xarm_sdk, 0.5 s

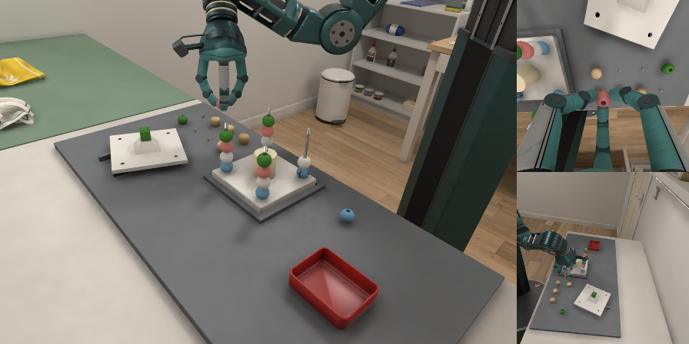R 496 119 126, -1 1 -100, 15 -99 -1, 18, tips 0 -17 151, 16 9 152, -14 8 151. Base. Camera 425 835 429, -1 -83 -56, -100 -2 5
arm.set_servo_cartesian([496.2, 119.1, 125.7, -179.5, 0.4, 8.5])
arm.set_gripper_position(104)
arm.move_thumb(0.0, -17.4, 151.2)
arm.move_index(16.2, 9.4, 151.9)
arm.move_middle(-13.8, 8.0, 151.1)
base.move(0.0, 0.0, 0.0)

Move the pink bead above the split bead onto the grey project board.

arm.set_servo_cartesian([560.4, 65.5, 82.1, -179.8, 0.1, 27.4])
arm.set_gripper_position(19)
arm.move_thumb(0.0, -3.4, 144.1)
arm.move_index(-5.2, -3.1, 138.6)
arm.move_middle(3.5, -1.4, 140.8)
base.move(0.1, 0.0, 0.0)
